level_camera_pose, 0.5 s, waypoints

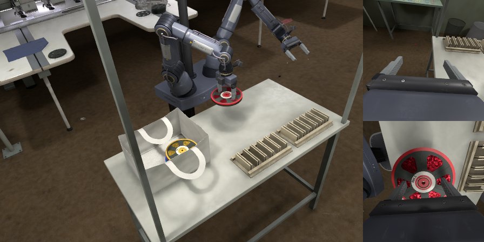R 140 870 1249, 1 100 0, 59 0 -81, 91. L 625 877 1590, 47 47 -75, -85 0 -53, 110. Base. Camera 1051, -7 63 77, 99 11 0
R535718562501600500559500419091 L656719647547547425415500447110 B500500500

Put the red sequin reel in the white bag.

R501711526500600500560499420086
